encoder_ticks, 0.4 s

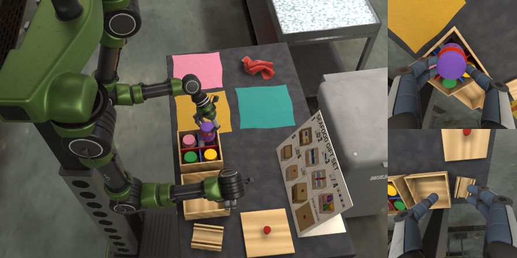R joints -3 -4 110 42 -106 96, 422 -133 244, 0 0 -100, 16 -99 0, 54, tips 0 -36 145, 12 35 147, -12 35 146. L joints 15 -29 118 33 -65 122, 326 227 171, 0 0 -100, 81 -59 0, 46, tips 0 31 144, 12 -32 146, -12 -32 146. Torso joints 842. Base. Camera 429 -766 1566, -9 57 -81, 100 7 -7
2016,2005,3301,2526,838,3139,54,0,-36,145,12,35,147,-12,35,146,2214,1719,3392,2428,1304,3432,46,0,31,144,12,-32,146,-12,-32,146,842,0,0,2048

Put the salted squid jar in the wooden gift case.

2016,2004,3301,2526,838,3139,54,0,-36,145,12,36,147,-12,35,146,2210,1728,3342,2437,1341,3411,31,0,4,135,12,-8,139,-12,-8,138,842,0,0,2048
